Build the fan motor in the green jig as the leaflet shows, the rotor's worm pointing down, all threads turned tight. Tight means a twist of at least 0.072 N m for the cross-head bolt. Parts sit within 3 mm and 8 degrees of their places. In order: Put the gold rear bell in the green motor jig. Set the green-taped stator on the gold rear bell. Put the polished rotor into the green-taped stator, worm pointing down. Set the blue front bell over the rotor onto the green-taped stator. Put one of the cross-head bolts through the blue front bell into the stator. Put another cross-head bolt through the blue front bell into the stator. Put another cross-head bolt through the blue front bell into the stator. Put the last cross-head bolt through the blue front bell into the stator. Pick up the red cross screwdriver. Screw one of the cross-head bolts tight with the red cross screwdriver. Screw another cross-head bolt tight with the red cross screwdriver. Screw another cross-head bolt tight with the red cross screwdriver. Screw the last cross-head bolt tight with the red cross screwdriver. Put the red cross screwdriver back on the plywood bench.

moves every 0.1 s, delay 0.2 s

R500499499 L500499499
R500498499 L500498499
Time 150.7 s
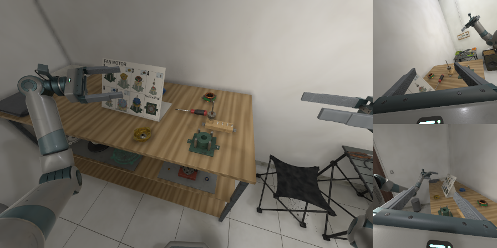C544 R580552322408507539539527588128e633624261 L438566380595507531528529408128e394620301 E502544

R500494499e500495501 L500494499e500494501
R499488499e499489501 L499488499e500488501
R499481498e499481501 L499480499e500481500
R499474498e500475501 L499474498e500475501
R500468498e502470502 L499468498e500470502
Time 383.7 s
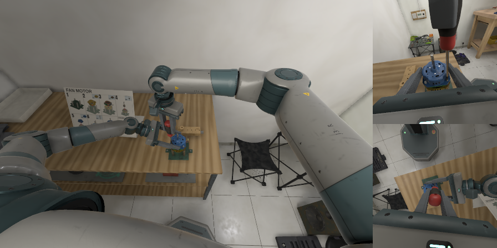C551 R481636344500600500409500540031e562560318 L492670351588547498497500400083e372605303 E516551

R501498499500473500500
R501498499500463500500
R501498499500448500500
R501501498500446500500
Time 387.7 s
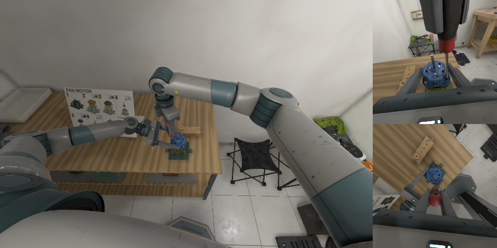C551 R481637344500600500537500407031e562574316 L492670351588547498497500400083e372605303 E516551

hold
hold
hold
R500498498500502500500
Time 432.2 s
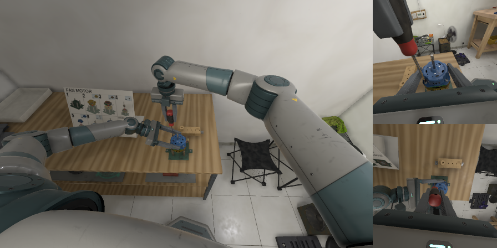C551 R482636360500600500600500509031e556564317 L492670351588547498497500400083e372605303 E516551

R500499498500418500500
R500498498500418500500
R500498498500419500500
R500498498500419500500
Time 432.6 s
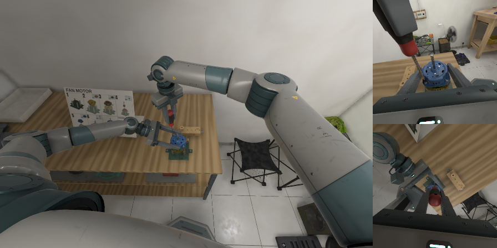C551 R481636360500600500567500574031e556563317 L492670351588547498497500400083e372605303 E516551

R501499498500419500500
R501499498500418500500
R501499498500423500500
R501499498499437500500
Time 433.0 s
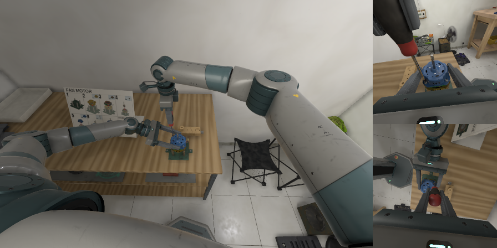C551 R481636359500600500479500598031e556561318 L492670351588547498497500400083e372605303 E516551

R501499498499452500500
R501499498500464500500
R501498498500470500500
R501498498500472500500
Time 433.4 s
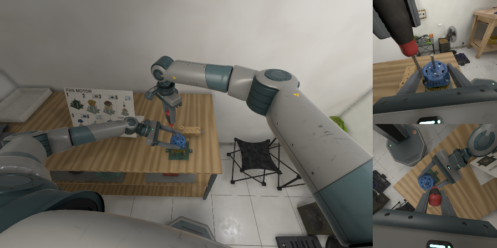C551 R481636359500600500428500569031e556561318 L492670351588547498497500400083e372605303 E516551

R501498498500473500500
R501499498500473500500
R501499498500473500500
R501499498500473500500
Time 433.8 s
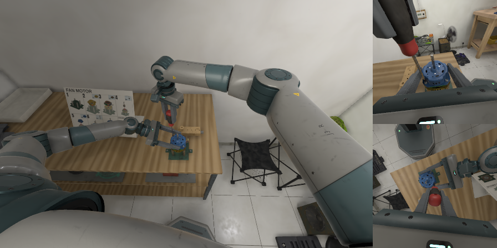C551 R481636359500600500413500549031e556560318 L492670351588547498497500400083e372605303 E516551

R501498498500473500500
R501498498500473500500
R501498498500473500500
R501499498500463500500
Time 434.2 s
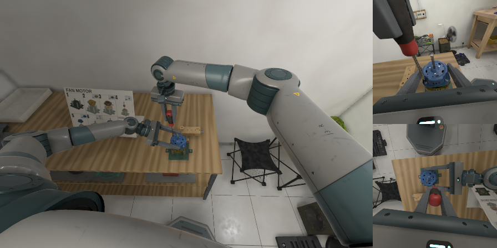C551 R481636359500600500402500519031e556560318 L492670351588547498497500400083e372605303 E516551

R501499499500448501500
R501501499500446501500
R502504499500460501500
R501506498501491500500
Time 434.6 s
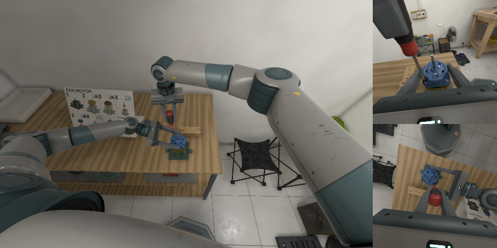C551 R481636359500600500403500474031e556560318 L492670351588547498497500400083e372605303 E516551

R501505498501526500500
R500502498501554500500e498509499
R500501499500570500500
R500501499500578500500
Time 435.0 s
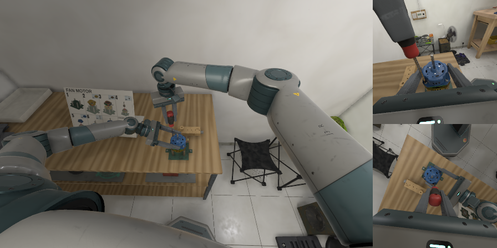C551 R481637359500600500402500480031e556560318 L492670351588547498497500400083e372605303 E516551

R501501499500581500500
R501501499500577500500
R501501499500563500500
R501501499500548500500
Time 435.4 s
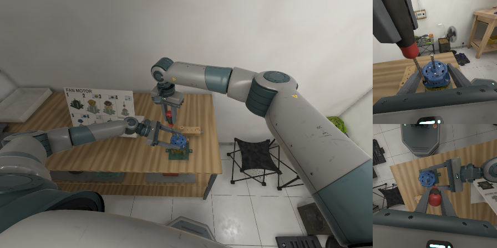C551 R481637359500600500418500557031e555562318 L492670351588547498497500400083e372605303 E516551

R501501498500537500500
R501501498501531500500
R501501498500529500500
R501501498500528500500
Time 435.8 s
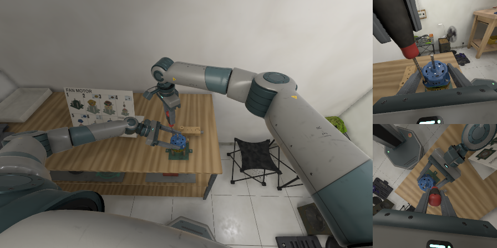C551 R481637360500600500451500587031e555563318 L492670351588547498497500400083e372605303 E516551

R501501499500528500500
R501501498500528500500
R501501498500528500500
R501501498500528500500
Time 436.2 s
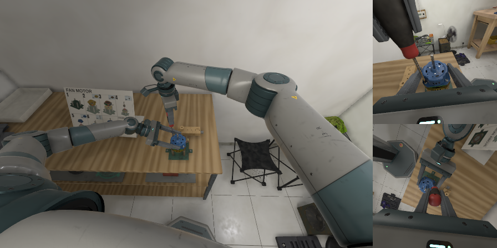C551 R481637360500600500478500597031e555563318 L492670351588547498497500400083e372605303 E516551

R501501498500527500500
R501501498500527500500
R501501498500537500500
R501501498500553500500
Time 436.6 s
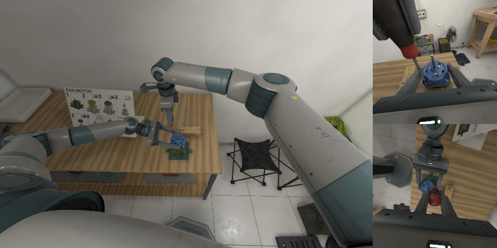C551 R481637360500600500502500600031e555563317 L492670351588547498497500400083e372605303 E516551

R502501498500567500500
R502501498500576500500
R502501498500580500500
R502501498500581500500
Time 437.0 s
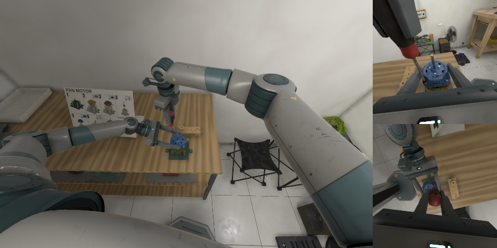C551 R481637360500600500560500580031e556564317 L492670351588547498497500400083e372605303 E516551

R502501498500582500500
R502501498500582500500
R501501497500582500500e498511498
R501501497500582500500
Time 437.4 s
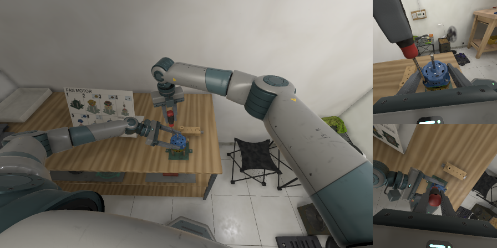C551 R482637360500600500600500509031e556565317 L492670351588547498497500400083e372605303 E516551

R501501497500582500500
R501501497500582501500
R501501497500578501500
R501501498500559501500
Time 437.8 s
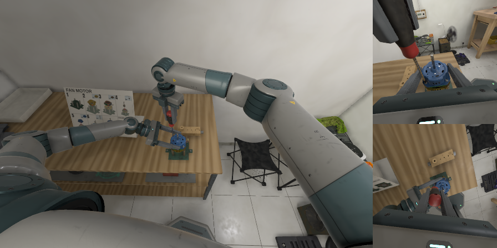C551 R482637360501600500573500432031e556568317 L492670351588547498497500400083e372605303 E516551

hold
hold
hold
hold
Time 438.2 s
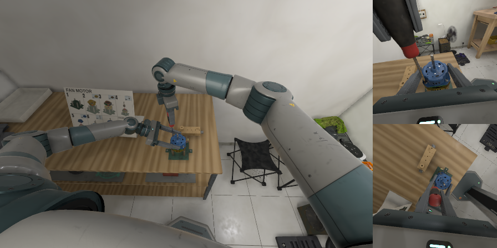C551 R482637360500600500532500405031e556569317 L492670351588547498497500400083e372605303 E516551

hold
R501498498500503500500
R501495498500500500500
R500494498500480500500
R501494498500456500500
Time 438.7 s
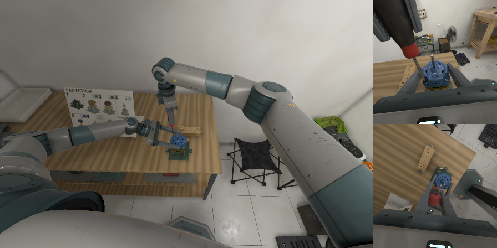C551 R482637360500600500529500404031e556569317 L492670351588547498497500400083e372605303 E516551

R501496499500436500500
R501497499500425501500
R500498499500421501500
R500499499500419501500
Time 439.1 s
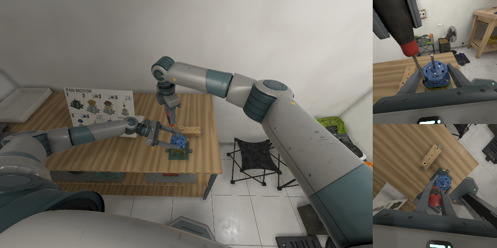C551 R482636359501600500566499425031e556567317 L492670351588547498497500400083e372605303 E516551

R500499499500419500500
R500498499500419500500
R500498499500418500500
R500499498500418500500
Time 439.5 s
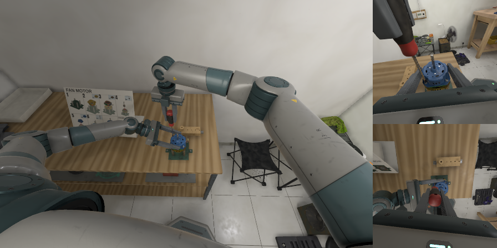C551 R482636360500600500600500499031e556565317 L492670351588547498497500400083e372605303 E516551

R500499498500418501500
R500499498500418501500
R501498498500419501500
R501498498500419500500
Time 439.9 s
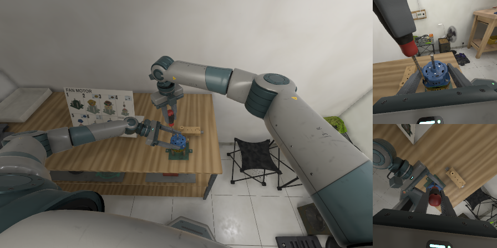C551 R481636360500600500567500574031e556563317 L492670351588547498497500400083e372605303 E516551

R501498498500419500500
R500499498500418500500
R500499498500423500500
R501499498500437500500
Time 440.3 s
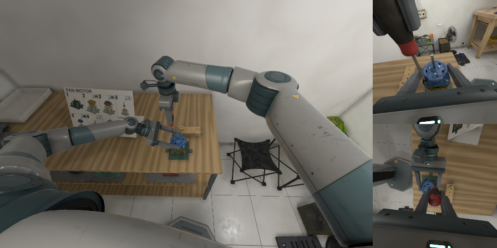C551 R481636360500600500499500600031e556562317 L492670351588547498497500400083e372605303 E516551

R501499498500452500500
R501499498500464500500
R501499498500470500500
R501498498500472500500
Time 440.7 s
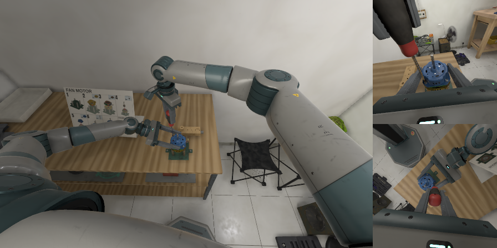C551 R481636359500600500434500575031e556561318 L492670351588547497497500400083e372605303 E516551

R501498498500473500500
R501498498500473500500
R501499498500473500500
R501499498500473500500
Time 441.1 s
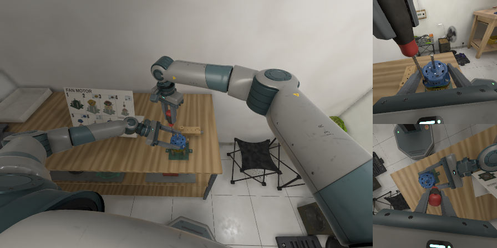C551 R481636359500600500412500548031e556560318 L492670351588547498497500400083e372605303 E516551

R501499498500473500500
R501498498500473500500
R501498498500473500500
R501498498500463501500
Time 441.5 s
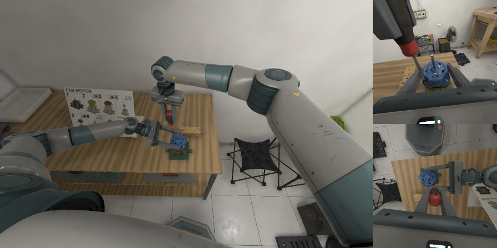C551 R481636359500600500403500525031e556560318 L492670351588547498497500400083e372605303 E516551

R501499498500448501500
R502501499500446501500
R502504499501460500500
R501506499501491500500
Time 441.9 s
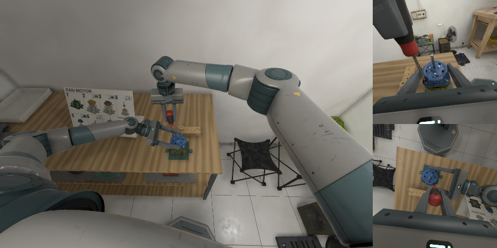C551 R481636359500600500402500481031e556560318 L492670351588547498497500400083e372605303 E516551

R501504498501526500500
R500502499500554500500e496509499
R500501499500571500500
R500501499500578500500
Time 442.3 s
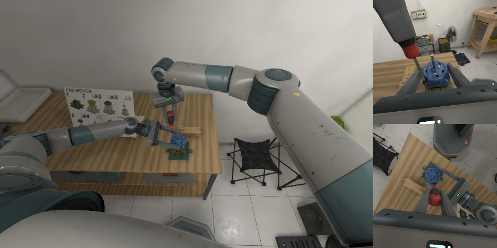C551 R481637359500600500404500472031e556561318 L492670351588547498497500400083e372605303 E516551

R500502499500581500500
R501502499501577500500
R501502499501564500500
R501501498500549500500
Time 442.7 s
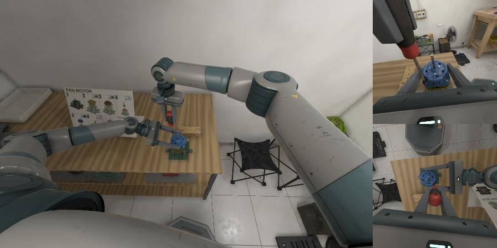C551 R481637359500600500408500538031e555562318 L492670351588547498497500400083e372605303 E516551

R501501498500537500500
R501501498500531500500
R501501498500529500500
R501501498500528500500
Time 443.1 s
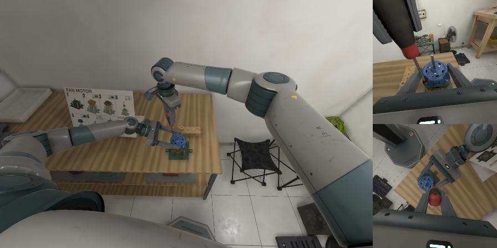C551 R481637360500600500448500585031e555563318 L492670351588547498497500400083e372605304 E516551

R501501498500528500500
R501501498500528500500
R501501498500528500500
R501501498500527500500
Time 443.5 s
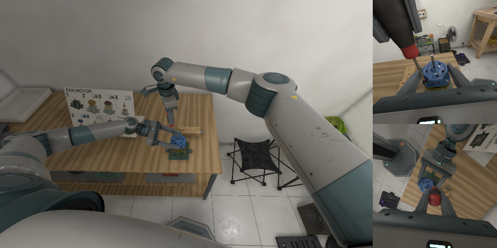C551 R481637360500600500471500596031e555563318 L492670351588547498497500400083e372605303 E516551

R501501498500527500500
R501501498500528500500
R501501498500538500500
R502501498500553500500
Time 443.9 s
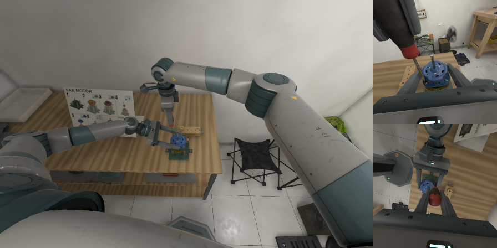C551 R481637360500600500502500600031e555563318 L492670351588547498497500400083e372605303 E516551

R502501498500567500500
R502502498500576500500e499510498
R502502498500580500500
R502502498500581500500
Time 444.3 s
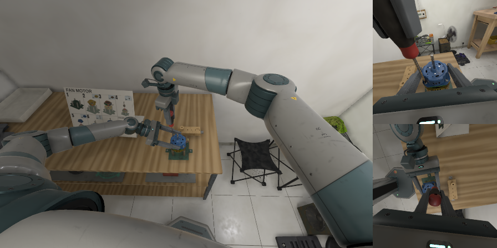C551 R481637360500600500552500585031e556564317 L492670351588547498497500400083e372605303 E516551

R502502498500582500500
R502502498500582500500
R501502498500582500500
R501502498500583500500
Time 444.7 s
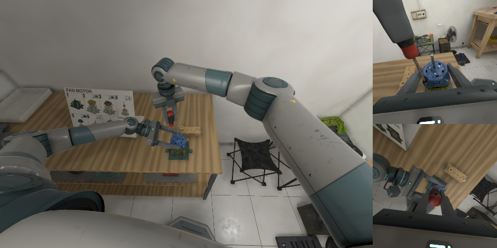C551 R482637360500600500596500529031e556566317 L492670351588547498497500400083e372605303 E516551

R501502497500583500500
R501502497500583500500
R501501497500578501500
R501501497500559501500
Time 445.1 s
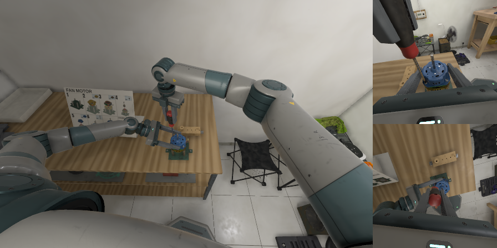C551 R482637360501600500579499439031e555568317 L492670351588547498497500400083e372605303 E516551

hold
hold
hold
R501501498500503500500
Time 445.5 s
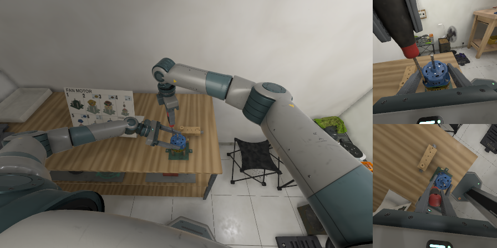C551 R482637360500600500532500405031e556570317 L492670351588547498497500400083e372605303 E516551

hold
hold
hold
R501498498500502500500
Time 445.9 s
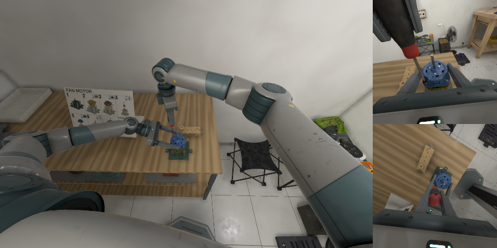C551 R482637359500600500529500404031e556570317 L492670351588547498497500400083e372605303 E516551

R501495498500499500500
R501494498500480500500
R501494499500456501500
R501496499500435500500e496496501
R501497499500425500500
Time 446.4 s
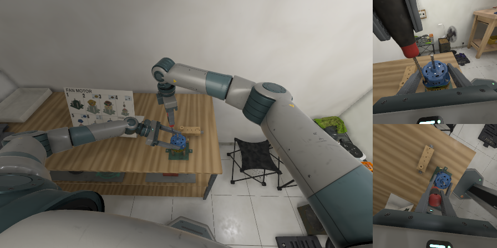C551 R482637359500600500531500405031e556569317 L492670351588547498497500400083e372605303 E516551

R500498499500421500500
R500498499500419500500
R500499499500419501500
R500499499500419501500
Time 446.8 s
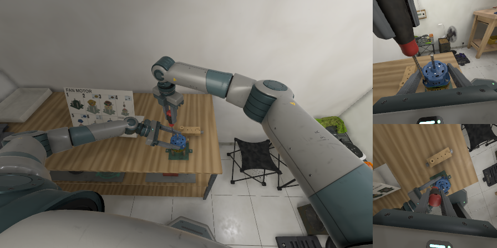C551 R482636359500600500590500457031e556567317 L492670351588547498497500400083e372605303 E516551

R500499499500419500500
R500498499500418500500
R500498498500418500500
R500499498500418500500
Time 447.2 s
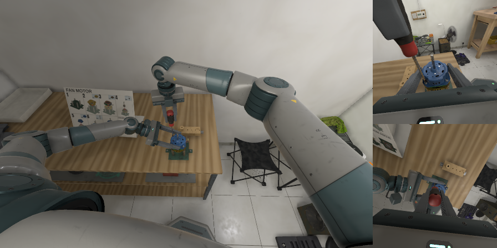C551 R482636360500600500592500539031e556565317 L492670351588547498497500400083e372605303 E516551

R500499498500418500500
R501499498500419500500
R501498498500419500500
R501498497500419500500
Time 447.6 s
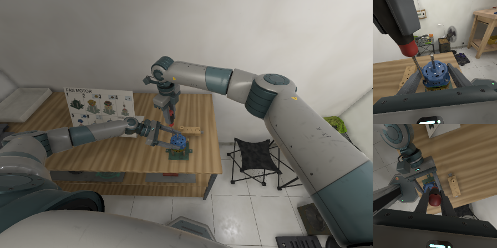C551 R481636360500600500531500595031e556563317 L492670351588547498497500400083e372605303 E516551

R501498498500423500500
R501499498500437500500
R501499498500452500500
R501499498500464500500
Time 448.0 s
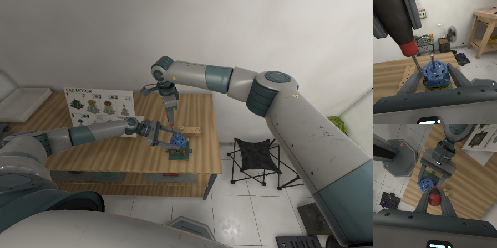C551 R481636359500600500460500592031e556562317 L492670351588547498497500400083e372605303 E516551

R501499498500470500500
R501499498500472500500
R501499498500473500500
R501498498500473500500
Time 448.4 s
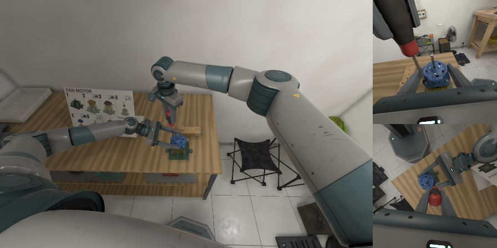C551 R481636359500600500421500561031e556561318 L492670351588547498497500400083e372605303 E516551

R501498498500473500500
R501498498500473500500
R501499498500473500500
R501499498500473500500
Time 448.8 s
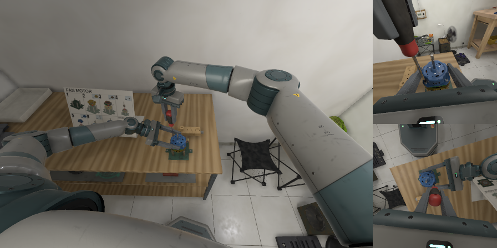C551 R481636359500600500408500540031e556561318 L492670351588547498497500400083e372605303 E516551

R501499498500473500500
R501498499500463500500
R501498499500448500500
R501500499500446500500
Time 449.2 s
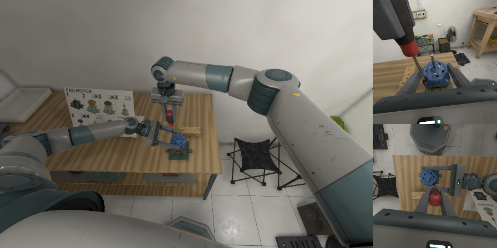C551 R481636359500600500401500512031e556561318 L492670351588547498497500400083e372605303 E516551

R501504498500460500500
R501506498500491500500
R501505498500526500500e497509499
R500502499500554500500
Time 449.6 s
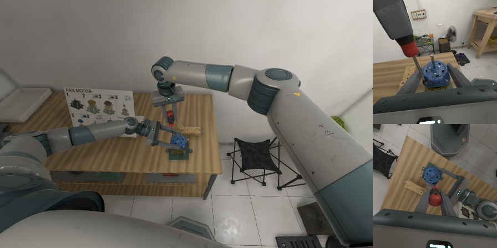C551 R482637359500600500408500461031e556561318 L492670351588547498497500400083e372605303 E516551

R500501499500570500500
R500501499500578500500
R500502499501580500500
R501502498501577500500
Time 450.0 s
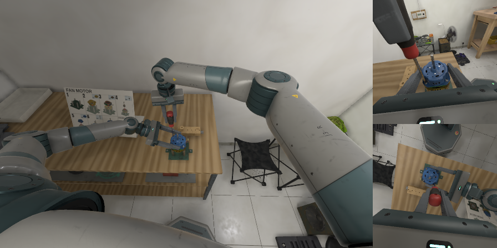C551 R481637359500600500400500499031e555562318 L492670351588547498497500400083e372605303 E516551

R501502498501563500500
R501501498500548500500
R501501499500537500500
R501501499500531500500
